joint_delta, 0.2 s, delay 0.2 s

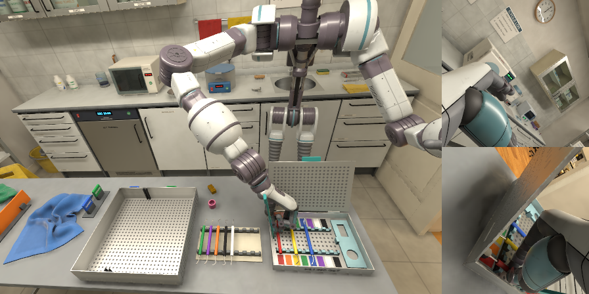R joints 98 37 -121 92 -75 20 121, 710 -78 39, 38 -3 -92, -5 100 -5, 0, tips 22 48 153, 25 66 155, 9 54 93. L joints 33 28 0 101 85 -43 43, 760 230 409, 23 -97 1, -97 -23 -12, 119, tips 21 14 152, 30 -130 154, 6 -130 154. Torso joints 561. Base. Camera 1140 -125 703, -77 -22 -60, -22 97 -8

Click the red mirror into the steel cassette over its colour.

R486498506488504499486500t500505498i501492498m500500498 L502499499497500500499500t500500500 B500500500
